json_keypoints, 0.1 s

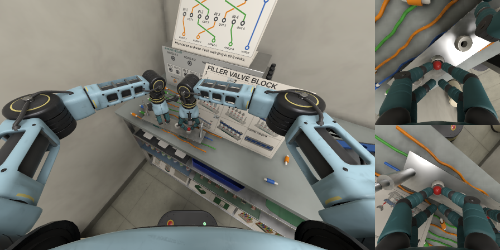R 516 -5 55, 1 0 -100, -6 100 0, 13, tips 19 -15 131, 19 15 131, -19 9 130, -19 -9 130. L 545 123 55, 0 0 -100, -91 -41 0, 14, tips 19 14 131, 19 -16 131, -19 -11 130, -19 9 129. Base. Head 0 52. Camera 129 0 552, 61 0 -79, 0 -100 0
{"right": {"points": [515.5, -5.3, 174.7, 517.3, -22.1, 54.8, 515.2, 11.3, 54.7], "thumb": [18.6, -14.9, 131.5], "index": [18.6, 14.7, 131.3], "middle": [-18.6, 8.6, 129.8], "ring": [-18.6, -8.9, 129.6]}, "left": {"points": [544.4, 123.1, 174.9, 529.6, 115.9, 54.9, 560.2, 129.6, 55.0], "thumb": [18.5, 14.1, 131.2], "index": [18.6, -15.6, 131.5], "middle": [-18.6, -10.6, 129.7], "ring": [-18.6, 8.8, 129.2]}, "base": [0.0, 0.0, 0.000], "head": [-0.001, 0.908]}

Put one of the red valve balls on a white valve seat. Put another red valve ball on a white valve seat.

{"right": {"points": [515.7, -5.2, 174.2, 517.7, -24.1, 54.2, 515.3, 13.5, 54.1], "thumb": [18.6, -17.9, 131.5], "index": [18.6, 17.7, 131.3], "middle": [-18.6, 12.6, 129.8], "ring": [-18.6, -12.9, 129.6]}, "left": {"points": [544.7, 123.2, 173.9, 527.6, 115.2, 53.9, 562.7, 131.0, 54.0], "thumb": [18.5, 18.1, 131.2], "index": [18.6, -18.6, 131.5], "middle": [-18.6, -14.6, 129.7], "ring": [-18.6, 12.8, 129.2]}, "base": [0.0, 0.2, 0.000]}
